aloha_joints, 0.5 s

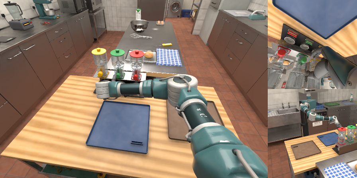R joints 77 29 -95 82 -158 70 110, 735 -164 202, 86 -50 2, 15 21 -97, 52, tips 15 13 124, 24 80 125, 6 81 125, -10 40 66, -22 39 60. Torso joints 769. Base. Head -23 42. Camera 132 -36 677, 68 -29 -67, -39 -92 0
[1.341, 0.515, -1.652, 1.434, -2.756, 1.215, 1.913, 0.54, 0.015, 0.013, 0.124, 0.024, 0.080, 0.125, 0.006, 0.081, 0.125, -0.010, 0.040, 0.066, -0.022, 0.039, 0.060, 0.769, 0.000, 0.000, 0.000, -0.405, 0.732]

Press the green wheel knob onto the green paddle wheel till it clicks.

done
